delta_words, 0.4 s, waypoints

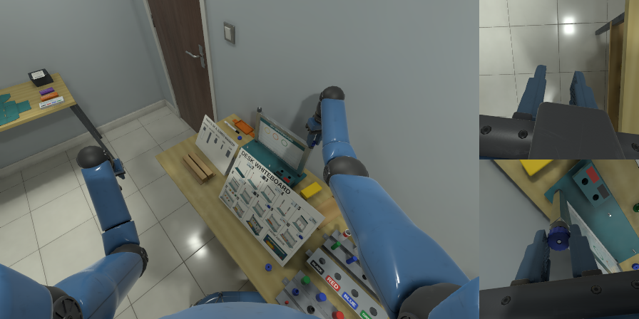R 317 641 606, -1 100 0, -98 -1 -19, 27. L -489 678 448, -24 92 30, 88 7 47, 32. Base. Head 0 52. Camera 918, 0 78 62, 100 0 0

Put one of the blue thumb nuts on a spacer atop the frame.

R right 1 down 2 cw 21 close 9 L right 0 B500500500 E500500
